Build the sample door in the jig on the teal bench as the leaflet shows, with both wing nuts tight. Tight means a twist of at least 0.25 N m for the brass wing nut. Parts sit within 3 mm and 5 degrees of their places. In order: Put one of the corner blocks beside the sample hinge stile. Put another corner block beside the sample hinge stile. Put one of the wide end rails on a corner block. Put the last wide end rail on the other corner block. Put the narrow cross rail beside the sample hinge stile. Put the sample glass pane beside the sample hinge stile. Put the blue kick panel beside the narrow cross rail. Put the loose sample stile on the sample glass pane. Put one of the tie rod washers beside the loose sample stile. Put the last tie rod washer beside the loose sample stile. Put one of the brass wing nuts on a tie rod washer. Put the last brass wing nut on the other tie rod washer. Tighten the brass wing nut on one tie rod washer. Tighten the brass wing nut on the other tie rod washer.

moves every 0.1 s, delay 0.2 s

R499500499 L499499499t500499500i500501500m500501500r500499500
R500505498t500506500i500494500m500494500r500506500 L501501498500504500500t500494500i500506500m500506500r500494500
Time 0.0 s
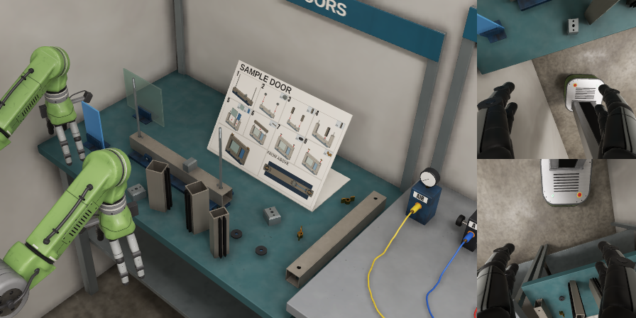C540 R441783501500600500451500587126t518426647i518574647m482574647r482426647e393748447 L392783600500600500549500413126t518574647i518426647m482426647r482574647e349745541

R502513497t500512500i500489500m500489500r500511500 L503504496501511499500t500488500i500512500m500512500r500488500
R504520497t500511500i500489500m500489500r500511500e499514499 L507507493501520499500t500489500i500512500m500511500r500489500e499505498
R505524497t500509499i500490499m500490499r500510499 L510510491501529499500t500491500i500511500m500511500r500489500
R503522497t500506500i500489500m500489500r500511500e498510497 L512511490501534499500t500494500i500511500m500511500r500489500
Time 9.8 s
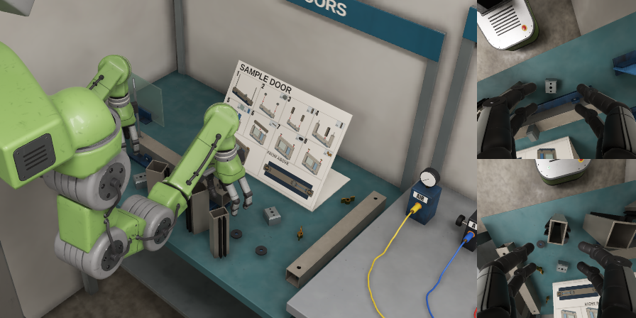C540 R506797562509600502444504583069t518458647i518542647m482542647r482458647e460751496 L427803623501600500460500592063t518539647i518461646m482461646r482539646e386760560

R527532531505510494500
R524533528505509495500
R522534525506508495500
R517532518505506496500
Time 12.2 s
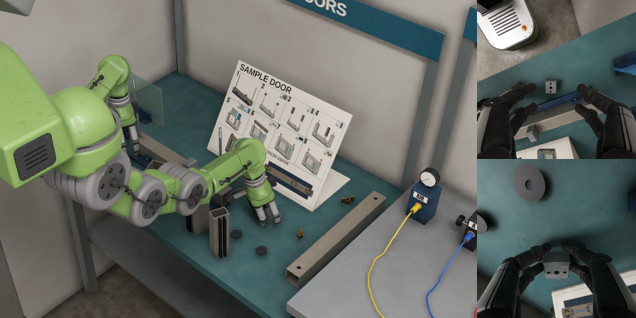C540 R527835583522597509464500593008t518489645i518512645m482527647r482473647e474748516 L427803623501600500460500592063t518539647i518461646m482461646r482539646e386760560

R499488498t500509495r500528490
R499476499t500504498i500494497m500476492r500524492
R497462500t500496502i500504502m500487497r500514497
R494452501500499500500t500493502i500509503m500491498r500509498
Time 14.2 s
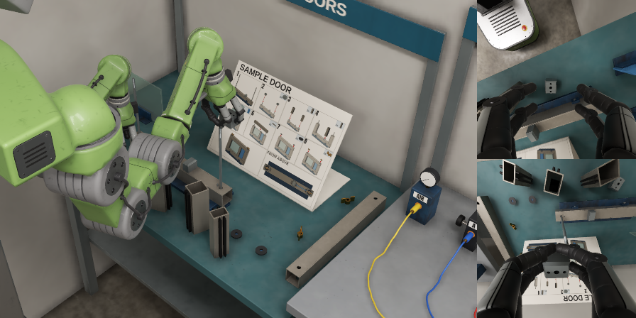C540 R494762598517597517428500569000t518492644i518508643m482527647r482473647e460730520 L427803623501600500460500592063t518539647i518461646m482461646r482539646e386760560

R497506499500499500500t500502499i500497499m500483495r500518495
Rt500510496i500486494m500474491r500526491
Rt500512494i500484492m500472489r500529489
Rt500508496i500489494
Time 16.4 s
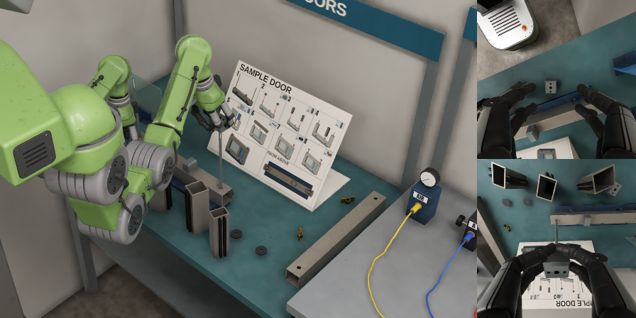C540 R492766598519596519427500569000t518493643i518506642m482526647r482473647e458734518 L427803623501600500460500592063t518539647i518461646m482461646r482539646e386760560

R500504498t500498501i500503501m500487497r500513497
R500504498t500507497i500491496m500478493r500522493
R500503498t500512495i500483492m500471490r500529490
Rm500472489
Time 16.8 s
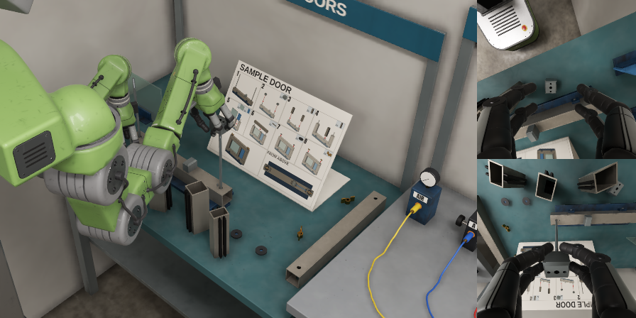C540 R492768598519596519427500568000t518493643i518507643m482526647r482473647e458735518 L427803623501600500460500592063t518539647i518461646m482461646r482539646e386760560

Rt500503498i500494497m500476491r500524492
Rt500496501i500505501m500486496r500514496
Rt500493502i500509503m500491498r500509498
hold
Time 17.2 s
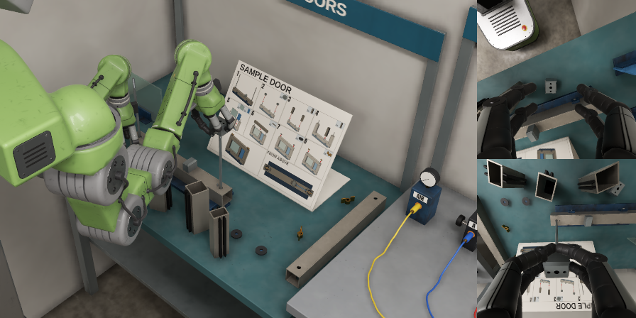C540 R492768598519596519427500568000t518492643i518507642m482527647r482473647e458736517 L427803623501600500460500592063t518539647i518461646m482461646r482539646e386760560

R499502499t500503499i500497499m500482495r500518495
R499511498t500511495i500485493m500473490r500527490
R500523498t500512495i500484493m500471489r500529490
R500537498r500528490
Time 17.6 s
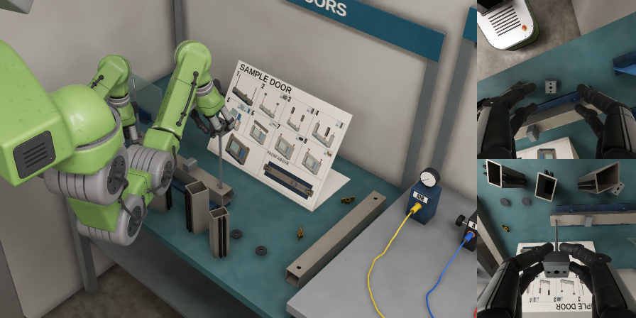C540 R492770598519596519427500568000t518493643i518507642m482527647r482473647e458737517 L427803623501600500460500592063t518539647i518461646m482461646r482539646e386760560

R500548498t500499501i500500501m500482495r500518495
R500554498t500493503i500509504m500491498r500509498
R500555499
R500555499t500498500i500502500m500486496r500514496
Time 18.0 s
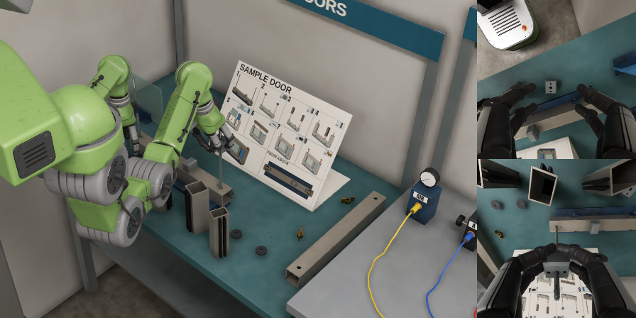C540 R492792598518596519427501568004t518490644i518510644m482527647r482473647e457745515 L427803623501600500460500592063t518539647i518461646m482461646r482539646e386760560

R500552499t500507496i500490495m500477492r500523492
R500544498t500512495i500483492m500471490r500528490
R500535498m500472490r500528490
R500525498t500503499i500496498m500477492r500523492
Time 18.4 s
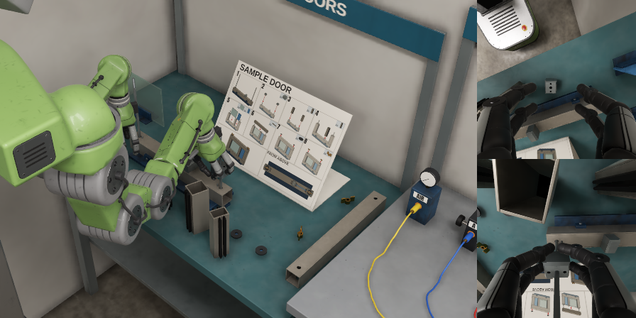C540 R492812599518597519427501568000t518494643i518505641m482526647r482473647e456751513 L427803623501600500460500592063t518539647i518461646m482461646r482539646e386760560

R500517499t500496502i500506503m500488497r500512497
R499512499t500493503i500509504m500491498r500509498
R499510498t500494502i500508503
Rt500503499i500496498m500482495r500518495
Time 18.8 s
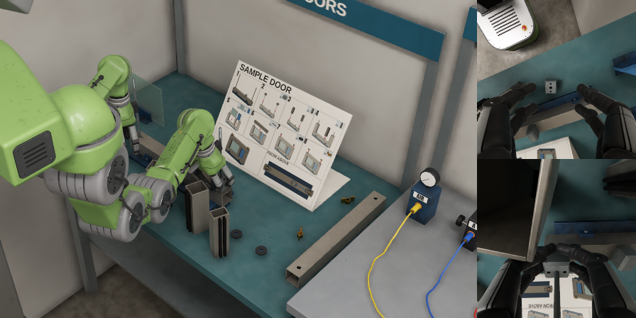C540 R492819599518596519427500568004t518490644i518510644m482527647r482473647e456753513 L427803623501600500460500592063t518539647i518461646m482461646r482539646e386760560

R500500499501500500500t500511495i500485493m500473491r500527491
R500500499t500512495i500484493m500472490r500529490
Rr500528490
Rt500499500i500501500m500482495r500518495
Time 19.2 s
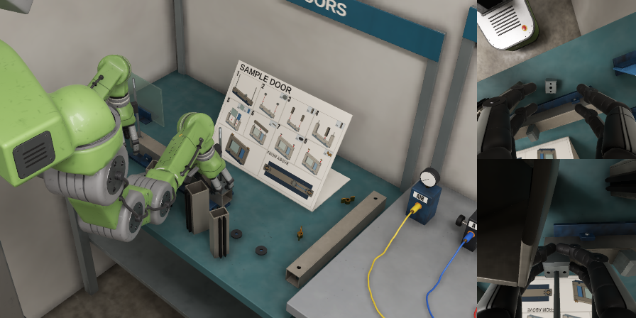C540 R492820599519596520427500568000t518494643i518505642m482526647r482473647e456753513 L427803623501600500460500592063t518539647i518461646m482461646r482539646e386760560

Rt500493502i500509503m500491498r500509498
R500501499
Rt500498500i500502501m500486496r500514496
Rt500507497i500490496m500477493r500523493
Rt500512495i500483493m500472490r500529490
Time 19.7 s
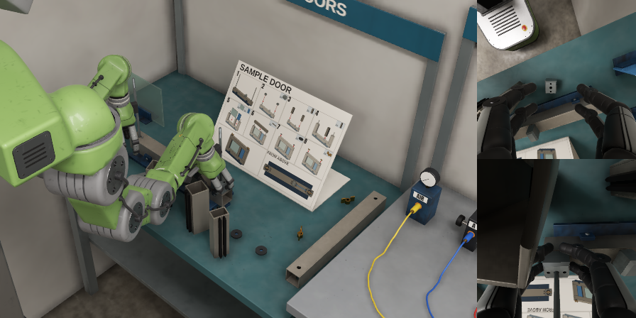C540 R492820599519596520427500568007t518489644i518512644m482526647r482473647e456753513 L427803623501600500460500592063t518539647i518461646m482461646r482539646e386760560

hold
Rt500503499i500496498m500477492r500523492
Rt500496502i500506502m500488497r500513497
Rt500493502i500509503m500491498r500509498
Rt500494502i500508503m500492498 L500501499
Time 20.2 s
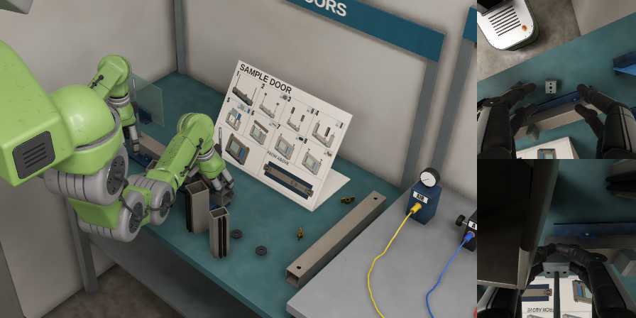C540 R492820599519596520427500568000t518492644i518508643m482527647r482473647e456753513 L427803623501600500460500592063t518539647i518461646m482461646r482539646e386760560

R500500499t500489503i500512503m500497499r500503499 L501508497501500498500
R500499499t500479503i500522503m500508500r500493500 L502518495502500495500
Rt500473501i500527501m500515499r500486499 L502529493504500491500
R499497499t500479499i500522500m500516499r500485499 L502535492506500488500
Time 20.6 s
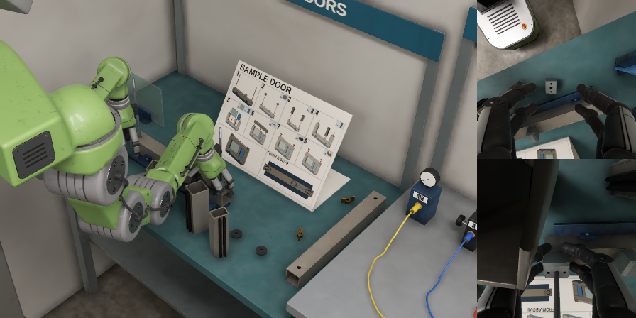C540 R492820599519596520427500568027t518478647i518521646m482528647r482471647e456753513 L428806622504600501460501592063t518539647i518461646m482461646r482539646e385762558

R497489497t500489499m500510499r500490499 L502534492506500489500
R496480494t500496500m500504500r500496500 L501529493505500490500
R495470490 L501521495
R496462487500501500500 L501514496502500497500
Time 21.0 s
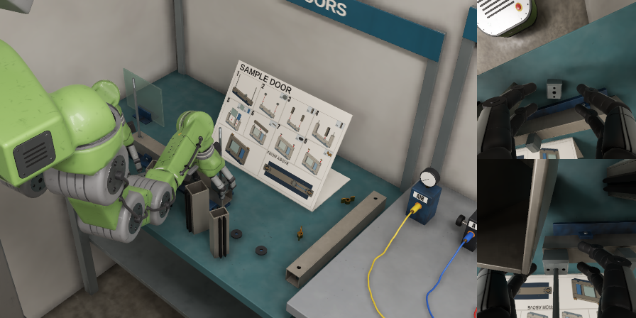C540 R491817598519596520427500568069t518458646i518542646m482543646r482457646e456753512 L429820620518598507460500592063t518539647i518461646m482461646r482539646e378769549

R499457481500504501500 L502507497
R502456475500507503500
R506458468501509504500
R510463463502509503500
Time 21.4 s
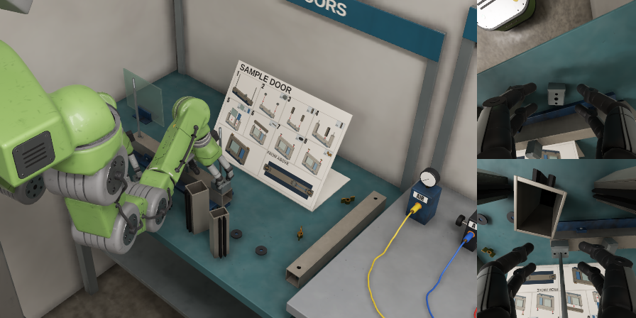C540 R490798589518596520431497573070t518457647i518543646m482543647r482457646e454753506 L429824619521597509460500592063t518539647i518461646m482461646r482539646e377770547

R512468458503510502500
R514473455505510502500e498500469 Le501501501
R514478455505509502500
R512482456505508501500
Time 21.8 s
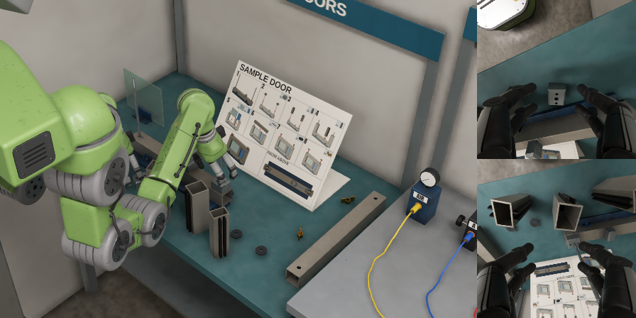C540 R495785572517595525442490581070t518457647i518543646m482543647r482457646e454754494 L429824619521597509460500592063t518539647i518461646m482461646r482539646e377770547

R510485462504507501500
R507487469503506501500
R504490478
R502493485500502500500
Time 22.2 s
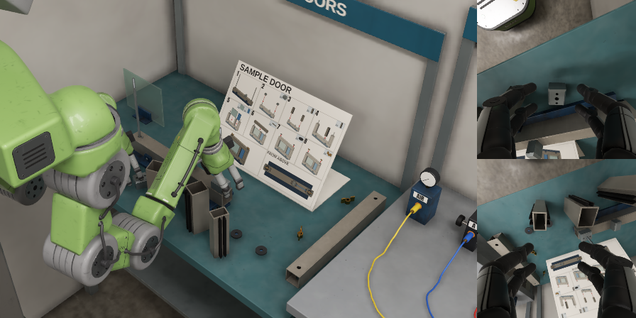C540 R499779559518594529449484584070t518457647i518543646m482543647r482457646e451755482 L429824619521597509460500592063t518539647i518461646m482461646r482539646e377770547

R501497492
hold
hold
hold
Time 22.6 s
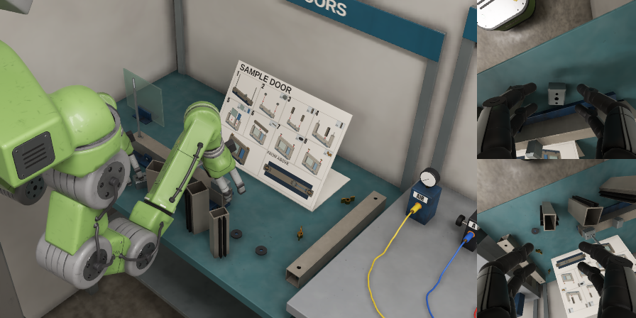C540 R499778556519594529450484585070t518457647i518543646m482543647r482457646e450755480 L429824619521597509460500592063t518539647i518461646m482461646r482539646e377770547

L501509500t500497500i500503500m500503500r500497500
L504519501t500491500i500508500m500508500r500492500
L505522502t500488500i500512500m500512500r500488500
L504517502501500499500t500488500i500512500m500512500r500488500
L502513500t500487500i500512500m500512500r500488500
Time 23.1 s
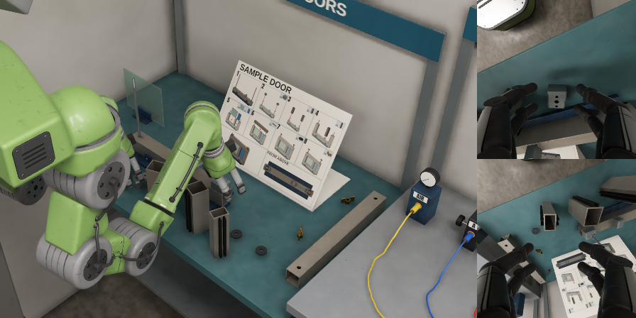C540 R499778556519594529450484585070t518457647i518543646m482543647r482457646e450755480 L431830620521597509461500592048t518531647i518467646m482467647r482533647e378770548

L501508500t500487500i500512500m500512500r500488500
Lt500494500i500511500m500508500r500495500
L500501499t500495500i500505500m500499500r500501500
Lt500499500i500502500m500503499r500497499
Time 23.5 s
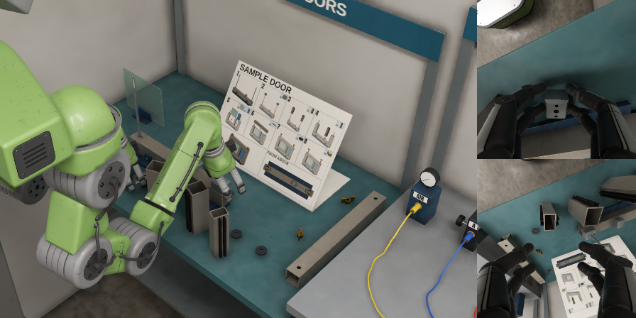C540 R499778556519594529450484585070t518457647i518543646m482543647r482457646e450755480 L432834620522597509461500592019t518516647i518481647m482475648r482525647e378770548

Lt500495498i500505498m500510497r500490497
Lt500490496i500513495m500518494r500481494
L499497499t500486493i500520491m500526490r500474490
L499487499499497500500t500489495i500516492m500526490r500473490
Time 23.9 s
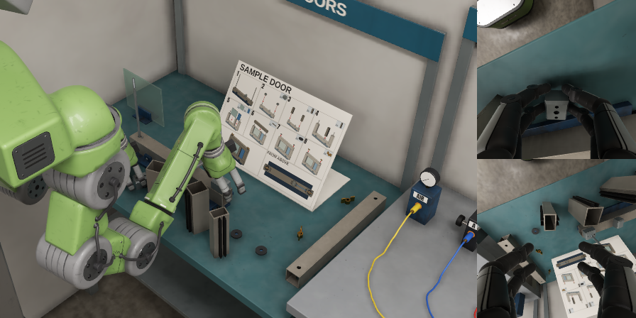C540 R499778556519594529450484585070t518457647i518543646m482543647r482457646e451755480 L432835620522597509460500592007t518511645i518488645m482476647r482524647e378771548

L500473500499492501500i500510495m500526490r500474490
L500456499498483501500t500499500i500501500m500517495r500483495
L500444498498475501500t500507502i500491503m500507498r500493498
L499436499498469501500
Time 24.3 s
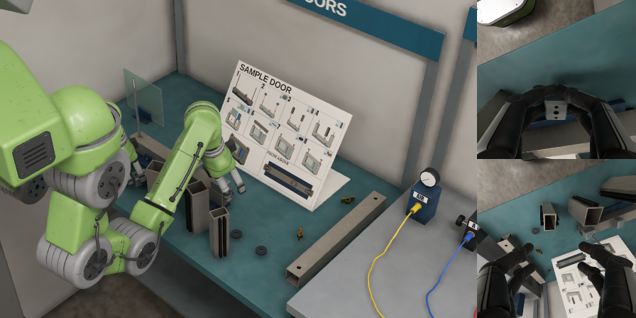C540 R499778556519594529450484585070t518457647i518543646m482543647r482457646e450755480 L431825620519598510450501586000t518506643i518494642m482477647r482524647e378770548

L499434500498465501500t500503501i500496501m500511497r500489497
L500433502498463500500t500493497i500509496m500520493r500480493
L500435505498462499500t500487495i500517493m500527490r500473490
L501437510498462500500
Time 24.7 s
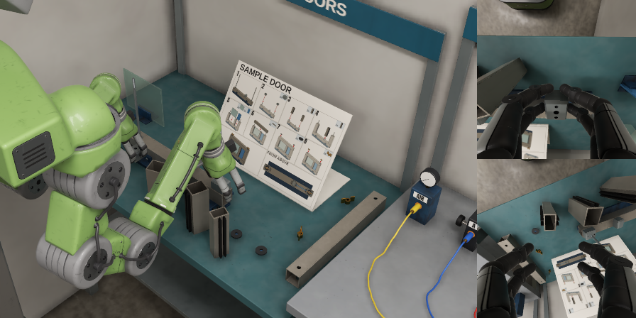C540 R499778556519594529450484585070t518457647i518543646m482543647r482457646e450755480 L431798620513598516415502553004t518510644i518490644m482476647r482524647e381764551

L502438514499462500500t500497498i500506497m500522492r500478492
L504440521499461501500t500504502i500495502m500512497r500488497
L506443527499461501500t500507502i500491503m500507498r500493498
L507450535499463502500t500506502
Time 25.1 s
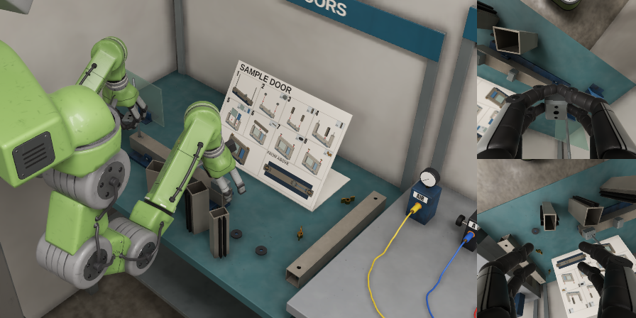C540 R499778556519594529450484585070t518457647i518543646m482543647r482457646e450755480 L431776625505598519400503508000t518507643i518494642m482476647r482524647e389748560

L507459540500466502500t500498499i500502499m500516495r500484495
L505475544501469502500t500490496i500514494m500525491r500476491
L503492546502472502500t500488495i500516493m500527490r500474490
L501508542503476501500r500474490
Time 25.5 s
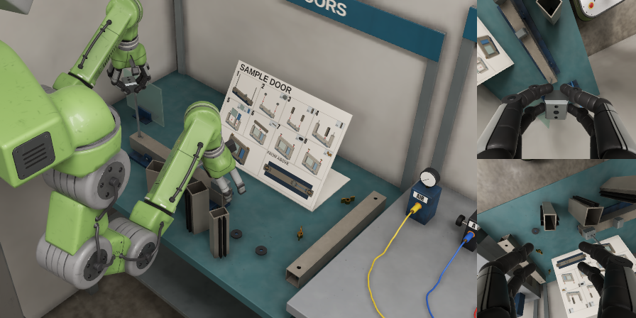C540 R499778556519594529450484585070t518457647i518543646m482543647r482457646e450755480 L434757640492598517409500458005t518510644i518490644m482476647r482524647e399727575

L500517534503480501500t500501500i500501500m500517494r500483495
R499499498 L499520521503486501500t500507502i500491503m500507498r500493498
L500516510504491500500i500491503
L500510502t500502501i500496501m500511497r500489497
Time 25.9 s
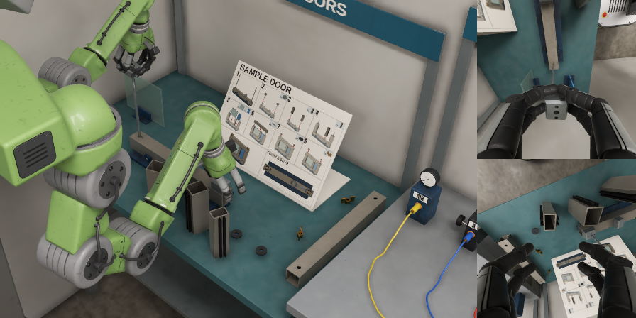C540 R499778556519594529450484585070t518457647i518543646m482543647r482457646e450755480 L435761657484598514428498431000t518507643i518494642m482477647r482524647e404723587

Lt500493497i500509496m500520493r500480493
Lt500488495i500517493m500527490r500473490
L500500498500500500500t500490496
Lt500497499i500505498m500522492r500478492
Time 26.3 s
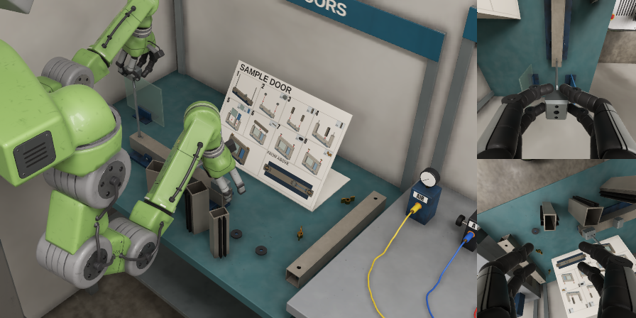C540 R499778555519594529450484585070t518457647i518543646m482543647r482457646e450755480 L435764659483597516432500427000t518508643i518493642m482477647r482524647e404725587

Lt500504502i500495502m500512497r500488497
Lt500507502i500491503m500507498r500493498
Lt500506502
Lt500497499i500503499m500517495r500483495
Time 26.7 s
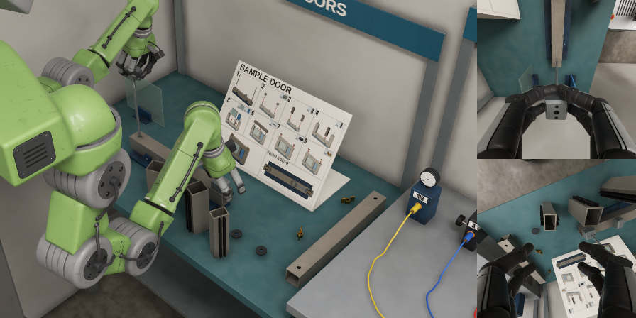C540 R499778556519594529450484585070t518457647i518543646m482543647r482457646e450755480 L435765659483597516432500427003t518510644i518491643m482476647r482525647e404725587

Lt500489496i500515494m500525491r500475491
Lt500488495i500516493m500527490r500473490
L499499499
L499500499500499499500t500499499i500501499m500518493r500482494
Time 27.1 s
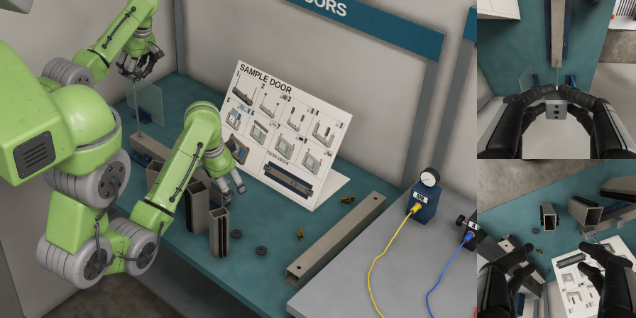C540 R499778556519594529450484585070t518457647i518543646m482543647r482457646e450755480 L435765659483597516432500427000t518506643i518494642m482477647r482524647e404725587

L499501499500499498500t500507502i500491503m500507498r500492498
L499503499r500493498
L499503499t500503502i500495502m500511497r500490498
L499504499t500494498i500508497m500520494r500481494
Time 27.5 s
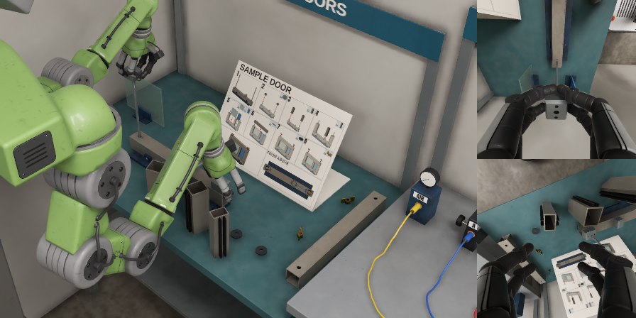C540 R499778556519594529450484585070t518457647i518543646m482543647r482457646e450755480 L435766659485598515433501426007t518511644i518489644m482476647r482524647e404725587

L500503499t500488495i500517492m500527489r500473490
L500503498t500489495
L500502498t500496498i500507497m500523491r500477491
L499501498t500503501i500496502m500513496r500487496
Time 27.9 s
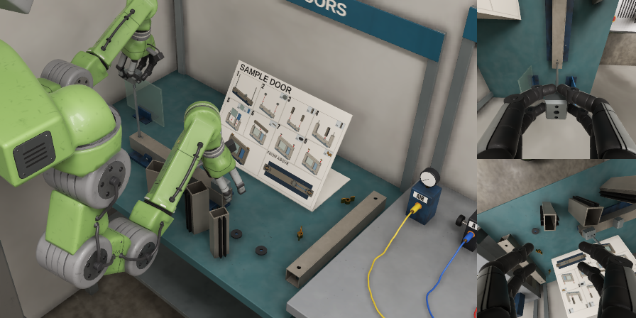C540 R499778556519594529450484585070t518457647i518543646m482543647r482457646e450755480 L435768659485598515433501426000t518506643i518495642m482477647r482524647e404726586

Lt500507502i500491503m500507498r500493498
Lt500506502
Lt500499500i500501500m500515496r500485496
Lt500491496i500513494m500523491r500476491
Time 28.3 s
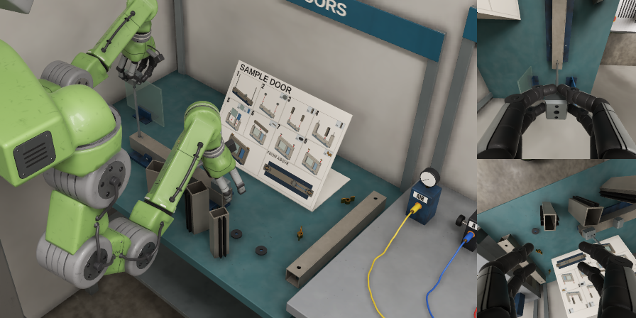C540 R499778556519594529450484585070t518457647i518543646m482543647r482457646e450755480 L435768659485598515433501426005t518511644i518489644m482476647r482525647e404727586

Lt500488495i500516493m500526490r500473490
Lm500526490
L500498498t500499500i500501500m500518494r500482494
Lt500507502i500491503m500507498r500492498
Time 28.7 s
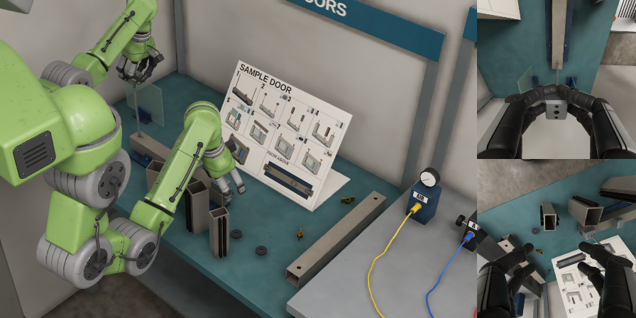C540 R499778556519594529450484585070t518457647i518543646m482543647r482457646e450755480 L435768659485598515433501426000t518506643i518494642m482477647r482524647e403727586

Lt500507502i500491503r500493498
Lt500503501i500495502m500510497r500490497
Lt500494498i500508497m500520494r500481494
L499500499t500488495i500517493m500527490r500473490
L499509499
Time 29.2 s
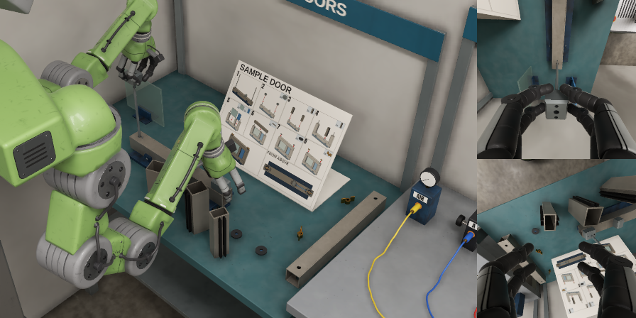C540 R499778556519594529450484585070t518457647i518543646m482543647r482457646e450755480 L435768659485598515433501426008t518512644i518487644m482476647r482524647e404727586

L499522498i500509495
L500536498t500501500i500499500m500517495r500483495
L500546499t500507503i500491504m500507499r500493499
L499553498m500507498r500493498
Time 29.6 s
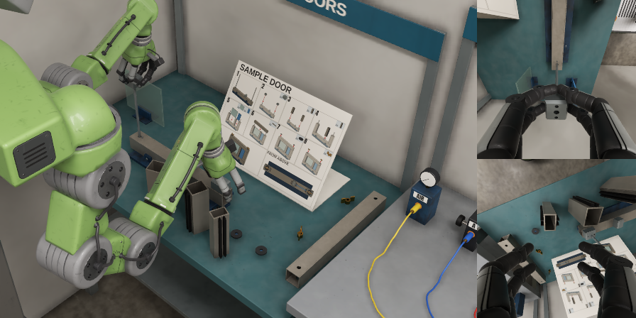C540 R499778556519594529450484585070t518457647i518543646m482543647r482457646e450755480 L435777659484598515433501426000t518507643i518494642m482477647r482524647e403731586

L499555498500501500500t500502501i500497501m500511497r500489497
L500555498t500493497i500509496m500520493r500480493
L500552499t500488494i500517491m500527489r500473489
L500544499i500514494r500474490
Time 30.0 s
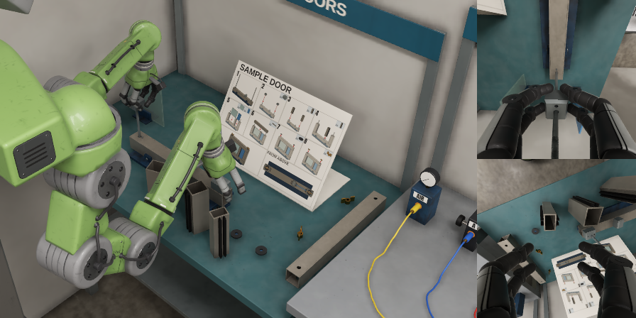C540 R499778556519594529450484585070t518457647i518543646m482543647r482457646e450755480 L435800659484598514432500426004t518510644i518490644m482476647r482524647e402739585

L499535499t500497499i500505498m500522492r500478492
L500525498t500504502i500495503m500512497r500488497
L500518498t500507503i500491503m500507498r500493498
L500513498
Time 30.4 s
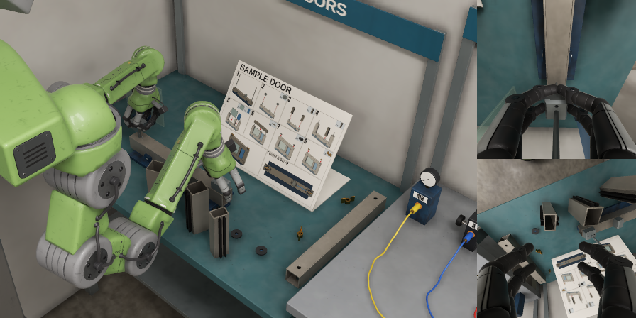C540 R499778556519594529450484585070t518457647i518543646m482543647r482457646e450755480 L435816659484598514432500427000t518507643i518494642m482476647r482524647e403742585

L499510499t500498499i500502499m500516495r500484495
Lt500490495i500514494m500525491r500476491
Lt500488495i500516493m500527490r500474490
Lr500474490
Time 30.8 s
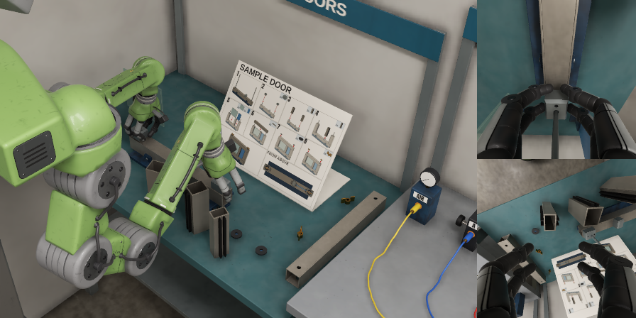C540 R499778556519594529450484585070t518457647i518543646m482543647r482457646e450755480 L435820659484598515432500427005t518510644i518490644m482476647r482524647e403742586

Lt500500501i500501500m500517495r500483495
Lt500507502i500491503m500507498r500493498
Lt500507502i500491503
Lt500506502i500492503m500507499r500493499
L499498498t500511502i500488502m500499499r500501499
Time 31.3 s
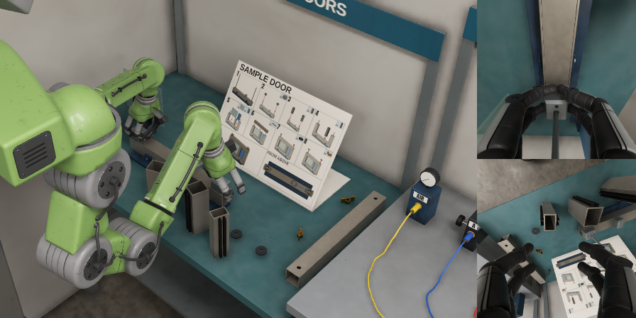C540 R499778556519594529450484585070t518457647i518543646m482543647r482457646e450755480 L435820659484598515432500427007t518511644i518489644m482476647r482525647e403742586

L499497498t500523502i500477502m500488500r500512500
Lt500527501i500473501m500482499r500518500
L500495498m500484499r500516500
L502487497
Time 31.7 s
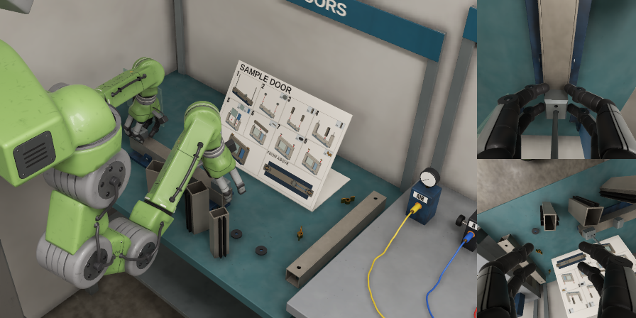C540 R499778556519594529450484585070t518457647i518543646m482543647r482457646e450755480 L435820659484598515432500427050t518534647i518468647m482466647r482534647e403742585

L504477493m500496500
L508470484500499500500t500501500
L511466474500498501500e502505484
L515465465500495502500
